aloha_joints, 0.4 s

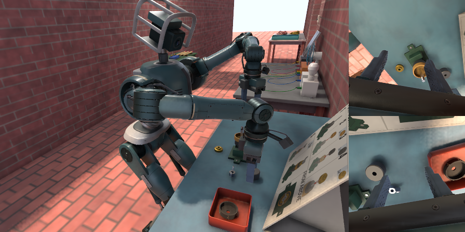R joints 112 42 -116 91 -74 80 -143, 506 -237 85, 0 0 -100, 11 -99 0, 66. L joints 122 25 -103 101 -62 86 -56, 411 62 188, 0 -1 -100, 79 -61 1, 69. Torso joints 263. Base. Camera 619 -831 544, -50 76 -41, 85 53 -5
[2.125, 0.436, -1.799, 1.758, -1.076, 1.497, -0.983, 0.63, 1.958, 0.740, -2.022, 1.583, -1.291, 1.392, -2.493, 0.60, 0.263, 0.000, 0.000, 0.000]

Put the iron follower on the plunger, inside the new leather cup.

[2.163, 0.712, -1.842, 1.885, -1.111, 1.560, -1.119, 0.63, 1.932, 0.593, -1.999, 1.602, -1.276, 1.351, -2.335, 0.60, 0.261, 0.000, 0.000, 0.000]
